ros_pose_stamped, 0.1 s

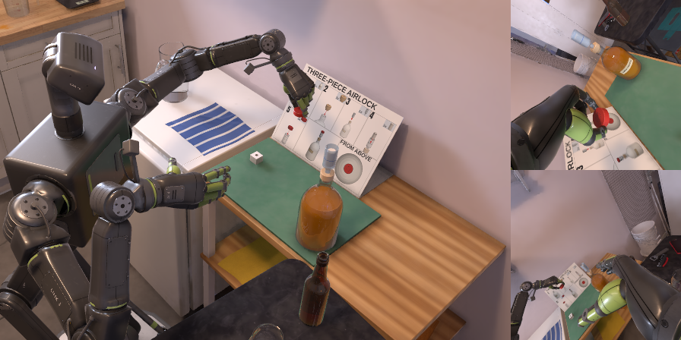R 367 -57 495, -7 95 -32, 100 7 -1, 96, tips 15 -12 123, 21 106 124, 4 106 125, -13 107 122, -28 104 102. L 474 516 297, 25 24 -94, -73 69 -2, 22, tips 16 -22 124, 17 -72 125, 6 -45 63, -10 -43 56, -22 -42 51. Base. Camera 695 -887 1266, -18 73 -66, 96 29 5
right_pose: {position: {x: 0.3665, y: -0.0569, z: 0.4952}, orientation: {x: -0.556, y: -0.591, z: -0.396, w: 0.430}}
right_gripper: {position: 0.0960}
right_thumb: {thumb_x: 0.0150, thumb_y: -0.0120, thumb_z: 0.1231}
right_index: {index_x: 0.0211, index_y: 0.1056, index_z: 0.1242}
right_middle: {middle_x: 0.0039, middle_y: 0.1062, middle_z: 0.1253}
right_ring: {ring_x: -0.0125, ring_y: 0.1067, ring_z: 0.1216}
right_little: {little_x: -0.0282, little_y: 0.1044, little_z: 0.1022}
left_pose: {position: {x: 0.4743, y: 0.5161, z: 0.2968}, orientation: {x: -0.390, y: 0.904, z: 0.060, w: 0.162}}
left_gripper: {position: 0.0216}
left_thumb: {thumb_x: 0.0161, thumb_y: -0.0220, thumb_z: 0.1239}
left_index: {index_x: 0.0166, index_y: -0.0719, index_z: 0.1253}
left_middle: {middle_x: 0.0062, middle_y: -0.0453, middle_z: 0.0625}
left_ring: {ring_x: -0.0099, ring_y: -0.0433, ring_z: 0.0557}
left_little: {little_x: -0.0218, little_y: -0.0417, little_z: 0.0505}
base: {forward: 0.0000, left: 0.0000, turn_left: 0.000}

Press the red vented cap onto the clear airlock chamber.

right_pose: {position: {x: 0.3665, y: -0.0571, z: 0.4954}, orientation: {x: -0.555, y: -0.591, z: -0.396, w: 0.430}}
left_pose: {position: {x: 0.4969, y: 0.4771, z: 0.3301}, orientation: {x: -0.366, y: 0.915, z: 0.056, w: 0.162}}
left_gripper: {position: 0.0065}
left_thumb: {thumb_x: 0.0185, thumb_y: -0.0470, thumb_z: 0.1169}
left_index: {index_x: 0.0188, index_y: -0.0473, index_z: 0.1181}
left_middle: {middle_x: 0.0062, middle_y: -0.0446, middle_z: 0.0633}
left_ring: {ring_x: -0.0101, ring_y: -0.0436, ring_z: 0.0556}
left_little: {little_x: -0.0215, little_y: -0.0417, little_z: 0.0505}
